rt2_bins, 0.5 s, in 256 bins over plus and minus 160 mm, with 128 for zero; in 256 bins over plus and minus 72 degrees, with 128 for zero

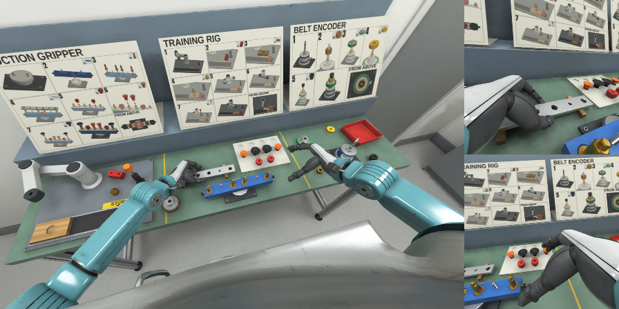R 365 -285 127, 30 63 -72, 90 -43 0, 96, tips 15 -12 123, 21 106 124, 4 106 125. L 455 9 22, -1 -73 -68, -100 0 1, 14, tips 15 -26 124, 15 -68 125, 6 -43 69. Base. Head -14 54. Camera 106 -18 615, 56 -14 -81, -25 -97 0

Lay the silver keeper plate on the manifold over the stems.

0 128 128 128 128 128 128 0 128 128 128 128 128 128 128 128 128 126 125 161 128 128 128 255 128 128 128 128 128 128 128 128 125 128 128 128 128 128
